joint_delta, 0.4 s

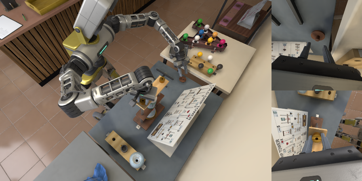R joints 123 38 -102 84 115 -102 -52, 467 -200 1075, 0 0 -100, -99 -14 0, 29. L joints 78 52 -95 78 92 -40 -10, 600 270 792, 48 -32 -82, 56 83 0, 41. Torso joints 332. Base. Camera 586 -487 1729, -23 43 -87, 90 44 -2

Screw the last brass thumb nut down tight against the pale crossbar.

R537495445502530526988492 L501501500502499499501500 T499
